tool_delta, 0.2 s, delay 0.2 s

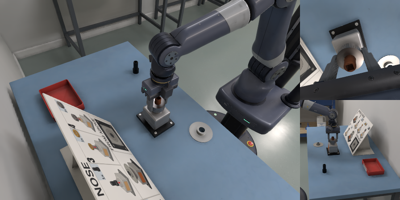R 55 505 408, 0 100 0, 83 0 56, 53. Camera 612, 4 76 64, 100 -6 0

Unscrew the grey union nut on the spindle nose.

R499500501500500399489
